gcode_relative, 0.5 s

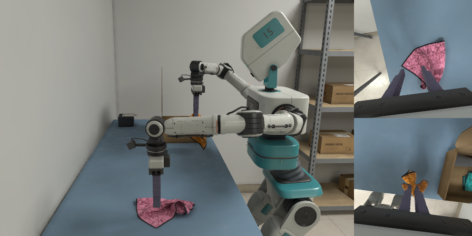R 385 -244 225, 0 0 -100, 2 -100 0, 11. L 571 429 83, 0 0 -100, 2 -100 0, 55. Base. Camera 527 1413 611, -2 -97 -24, -100 2 0

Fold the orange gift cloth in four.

T1 G91 G1 X-31.6 Y90.7 Z28.4 A0.0 B0.0 C0.0 S7.0
